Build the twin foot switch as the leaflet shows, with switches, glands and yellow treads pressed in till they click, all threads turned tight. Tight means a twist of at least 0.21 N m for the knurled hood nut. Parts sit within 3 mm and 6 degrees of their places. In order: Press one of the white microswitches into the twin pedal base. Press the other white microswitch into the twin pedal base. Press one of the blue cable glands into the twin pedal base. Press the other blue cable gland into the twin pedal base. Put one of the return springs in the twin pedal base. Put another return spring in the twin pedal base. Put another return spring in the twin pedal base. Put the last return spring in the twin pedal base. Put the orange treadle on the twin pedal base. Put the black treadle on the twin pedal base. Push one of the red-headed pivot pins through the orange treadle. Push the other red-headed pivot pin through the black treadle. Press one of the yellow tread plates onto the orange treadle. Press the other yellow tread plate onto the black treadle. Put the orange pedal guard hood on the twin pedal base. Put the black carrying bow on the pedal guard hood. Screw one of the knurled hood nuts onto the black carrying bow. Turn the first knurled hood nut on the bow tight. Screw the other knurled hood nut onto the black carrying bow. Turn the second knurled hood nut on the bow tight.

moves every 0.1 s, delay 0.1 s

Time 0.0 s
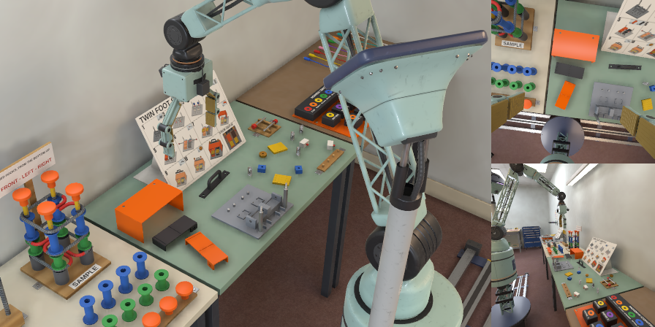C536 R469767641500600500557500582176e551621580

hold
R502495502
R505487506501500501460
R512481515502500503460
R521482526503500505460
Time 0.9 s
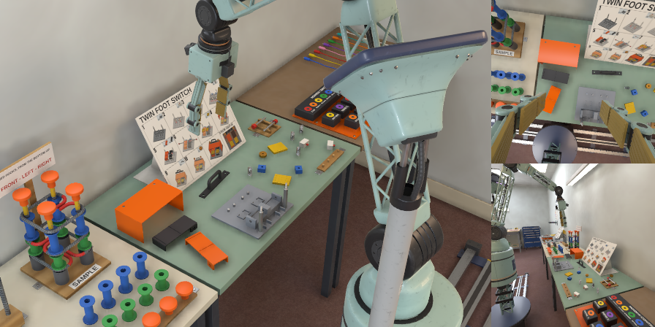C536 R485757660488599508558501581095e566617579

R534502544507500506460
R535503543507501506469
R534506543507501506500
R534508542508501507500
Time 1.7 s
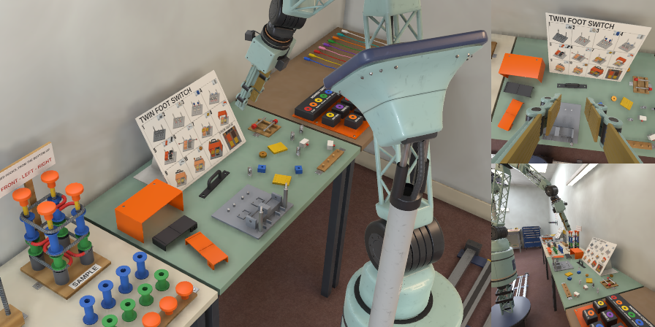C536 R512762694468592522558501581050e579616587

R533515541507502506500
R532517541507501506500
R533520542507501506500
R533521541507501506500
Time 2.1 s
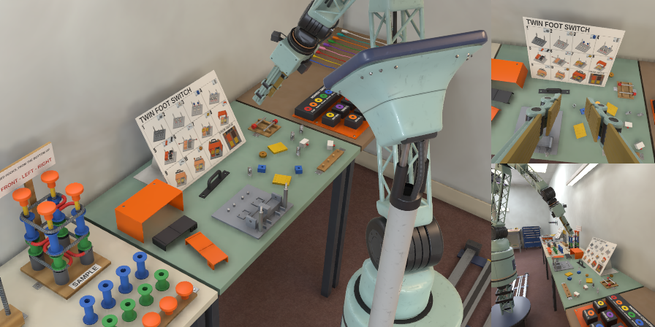C536 R527770714458585531559500581050e586621602

R532523540507502506500
R531524539506502507500
R530526539506501507500
R529527539506501506500
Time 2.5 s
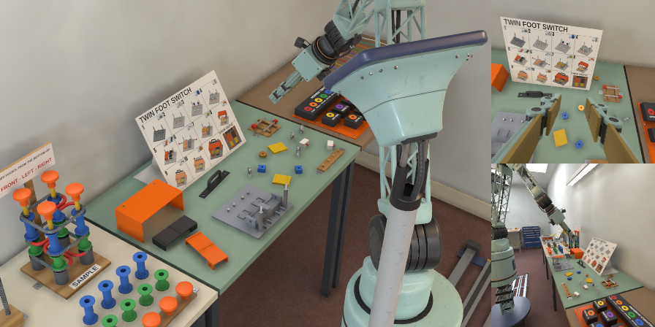C536 R541780731450578537560500580050e593628619

R528529537506501506500
R528531536506502506500
R527534536506502506500
R525536534506501506500
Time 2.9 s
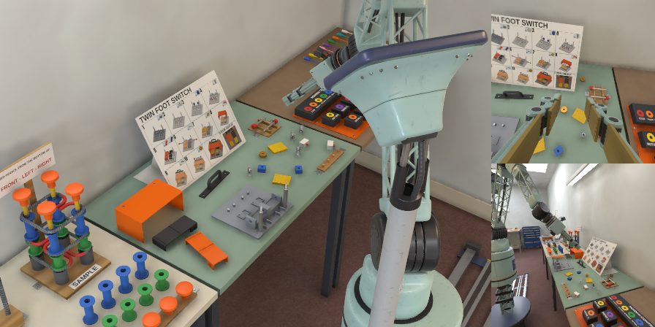C536 R553793746443571542560500580050e601640638

R524538532505501506500
R523540530505501505500
R520544527505502505500
R518546525505502504500
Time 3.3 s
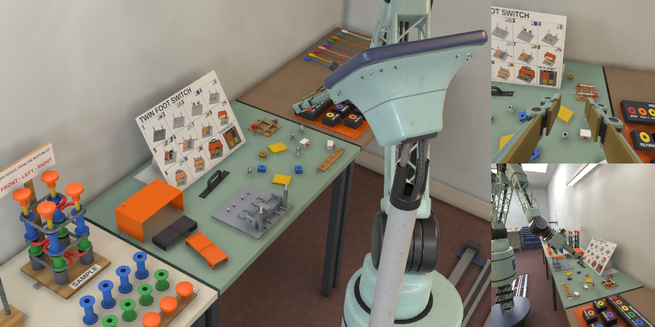C536 R562810759438563546560500580050e610656657

R516549521504501504500
R513550518503501503500
R510549514502501502500
R506546509502501502500
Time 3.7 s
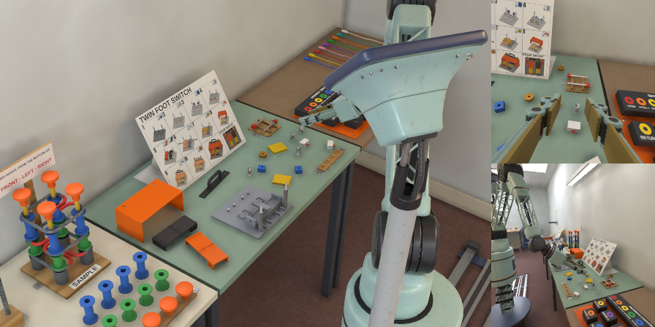C536 R569830767435559549560500580050e617675672

R503540505
R501533503
R500523501
R500516500
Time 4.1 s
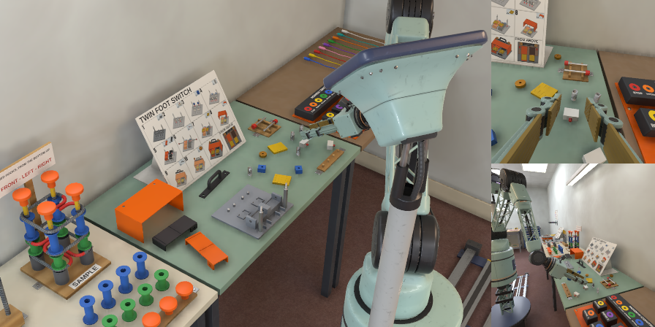C536 R570844769435557550561500580050e619687680

R500510499
R500504500
hold
hold
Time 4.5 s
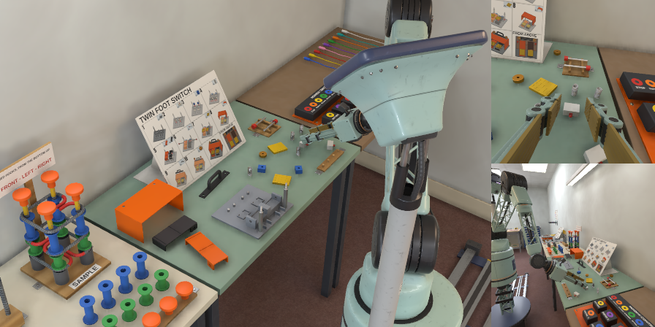C536 R570847768435557550561500579050e619689681

R499501500
R499506500
R499512500
R499514500
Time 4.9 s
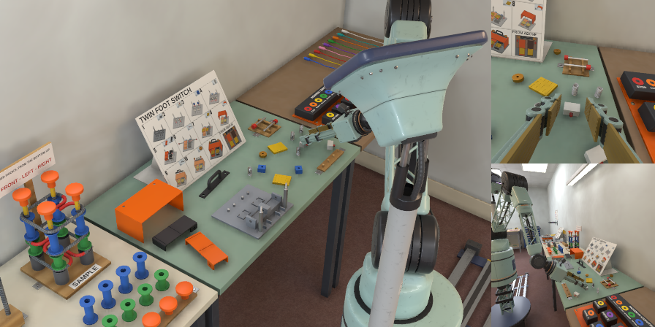C536 R570849769435558550561500579050e619691682

R499514500
R500510500
R500506500
hold
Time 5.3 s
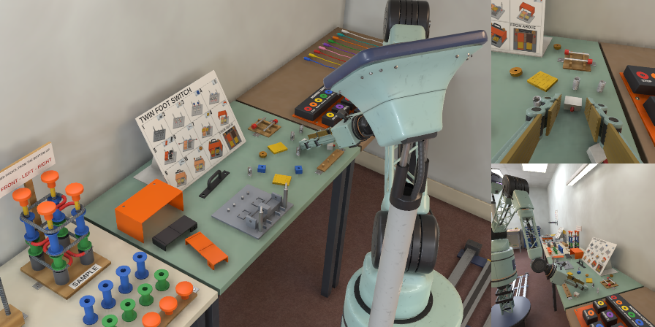C536 R569853769435557550561500579050e619695684

R500501500
R500501500500501500500
R500501500500501500460
R500500500500500500460
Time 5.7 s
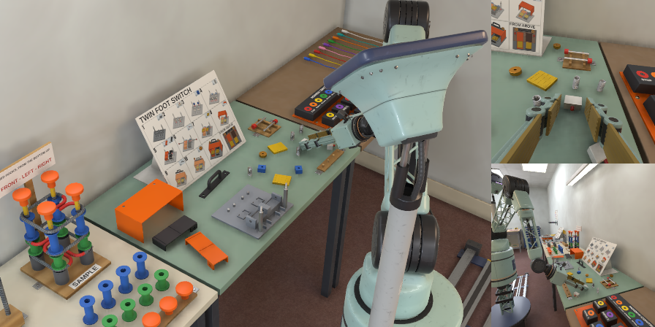C536 R569854769435557550562500579050e619695684

R500499499500500500460
R500500500500500500460
R500500500500500500490
R500500500500500500490
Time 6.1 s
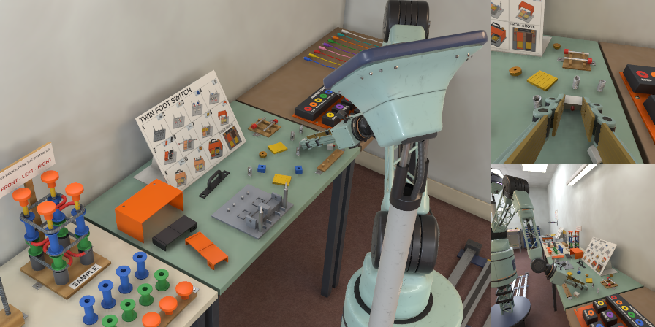C536 R569854769435557550562500579034e619695684

R500500500500500500490
hold
hold
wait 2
R500490500
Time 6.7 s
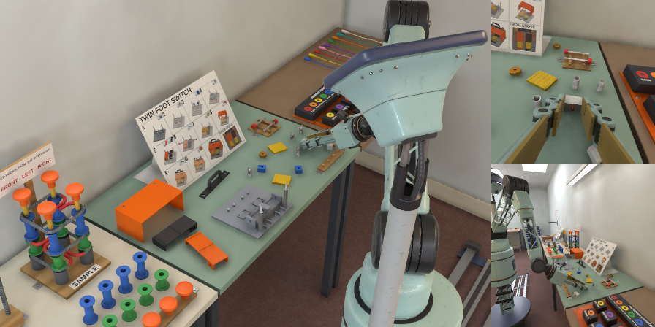C536 R569854769435557550562500579034e619695684

R500480499
R499474498
R497475497499500498500
R492479489496499495500
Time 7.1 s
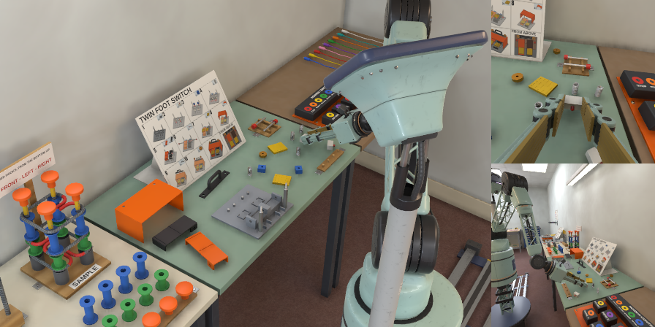C536 R569846768436558551562500579034e618686679

R486481478493499491500
R480484469491500487500
R476487463489500484500
R475490461488500482500
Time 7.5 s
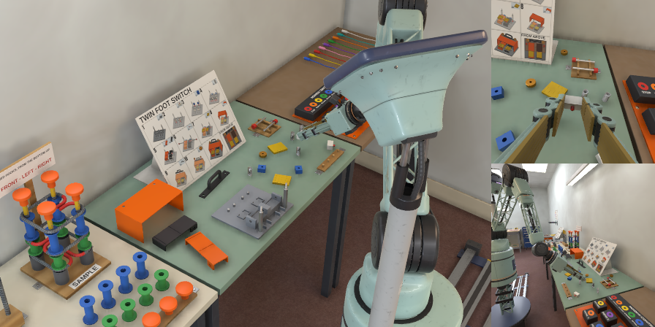C536 R563838758444570545562499579034e606670669

R475492462487500482500
R480494468489500485500
R485497476492500489500
R487499480493500492500
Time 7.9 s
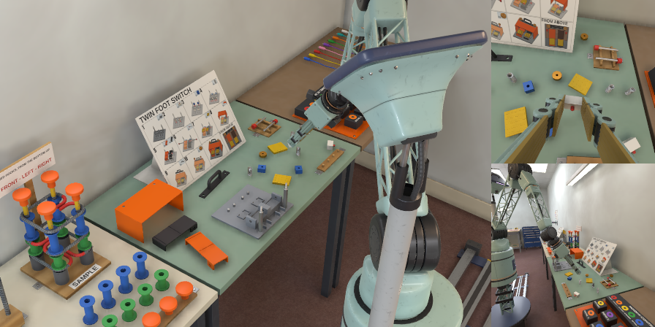C536 R554835743462586534562496579034e590658658

R487499481493500492500
R488499483494500492500
R489500484495500493500
R490501484495500493500
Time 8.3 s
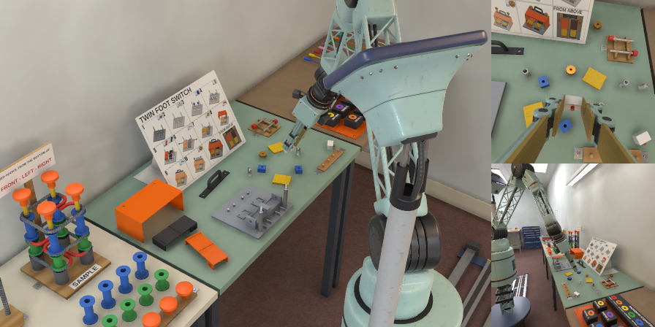C536 R548834736472592526562496579034e582655653

R490500485495500493500
R490500485495500493500
R490500484495500493500
R490500483495500493500
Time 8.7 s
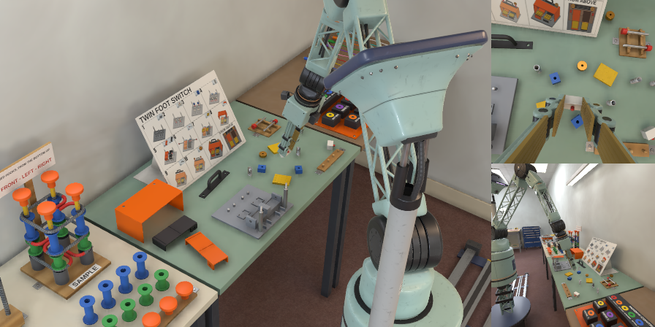C536 R544834729481596520561496579034e575653650

R489500483495500493500
R488500483495500493500
R486501479493500491500
R482502472491500488500
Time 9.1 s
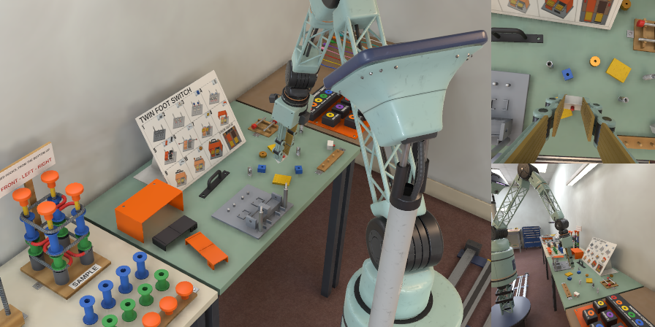C536 R539834722490599514561495579034e566653647

R478503467490500485500
R476504464489500483500
R475506462488500483500
R474509461488501483500
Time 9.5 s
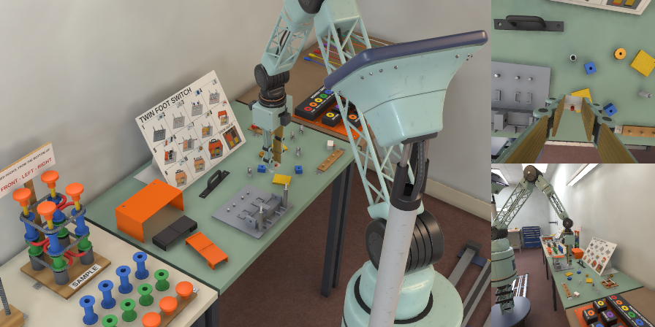C536 R530835708511599500559493580034e549657645

R474510462488501484500
R476512465489500485500
R479514468489500487500
R483516473491501490500
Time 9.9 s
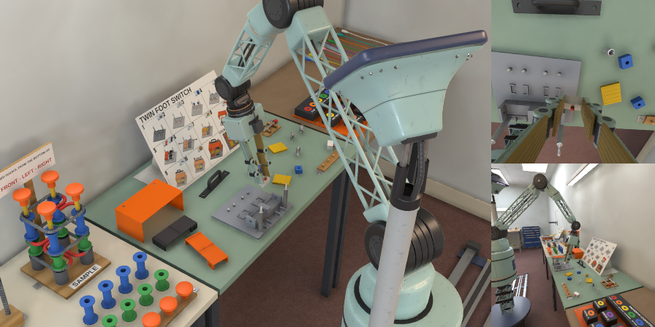C536 R520839693534593486558491581034e530669645

R488517481493501493500
R493514488
R497511495498500499500
R499505498
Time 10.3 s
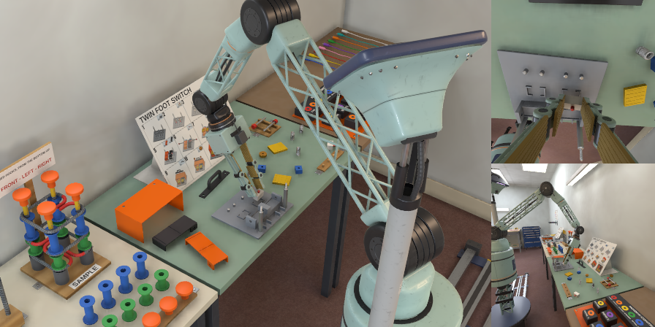C536 R516845686543588478558492581034e523676647

hold
hold
hold
R501503500500501500500
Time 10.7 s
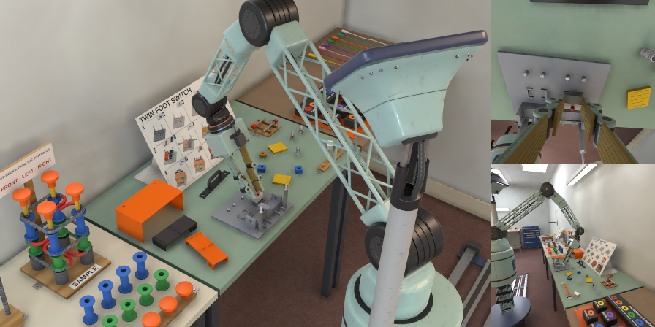C536 R515846686542588478558493581034e522677648

R501505499
R501505498
R500503496499500500500
R499502499496500499500
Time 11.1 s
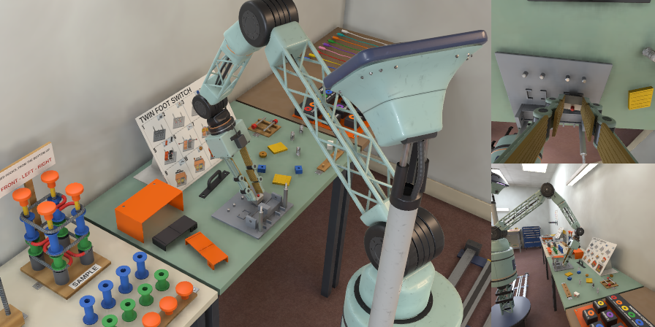C536 R516848685542588477558493581034e522678648

R499503501492500497500
R499505503491500496500
R499505503493500497500
R499502501496500498500
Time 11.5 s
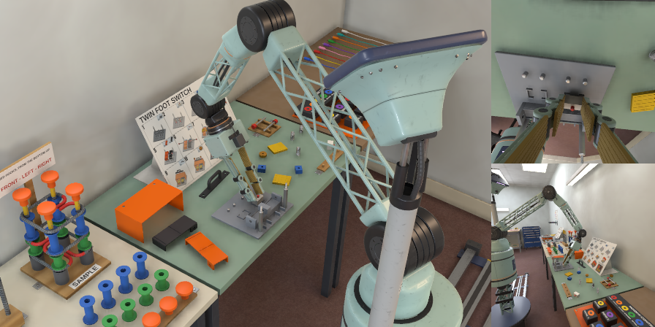C536 R515849686545584470558498581034e520685653

hold
hold
R500503500
R500506500
